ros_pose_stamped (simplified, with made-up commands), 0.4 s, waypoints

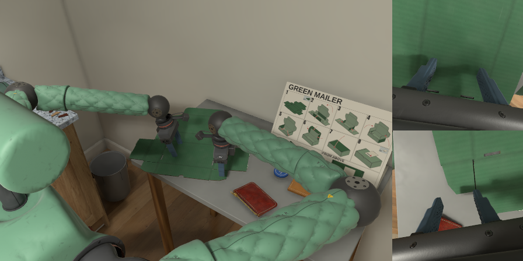R 722 24 58, 1 1 -100, 89 47 1, 53. L 732 262 32, 11 -22 -97, -91 -42 0, 70. Base. Camera -44 -540 1007, 58 52 -63, 62 -78 -7
right_pose: {position: {x: 0.7223, y: 0.0244, z: 0.0585}, orientation: {x: 0.517, y: 0.856, z: 0.007, w: 0.002}}
right_gripper: {position: 0.0527}
left_pose: {position: {x: 0.7321, y: 0.2620, z: 0.0321}, orientation: {x: 0.837, y: -0.533, z: 0.105, w: 0.066}}
left_gripper: {position: 0.0700}
base: {forward: 0.0000, left: 0.0000, turn_left: 0.000}

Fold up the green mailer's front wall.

right_pose: {position: {x: 0.7355, y: 0.0349, z: 0.0488}, orientation: {x: 0.154, y: 0.988, z: 0.021, w: -0.007}}
left_pose: {position: {x: 0.7322, y: 0.2610, z: 0.0326}, orientation: {x: 0.837, y: -0.533, z: 0.105, w: 0.066}}
base: {forward: 0.0001, left: 0.0000, turn_left: 0.000}
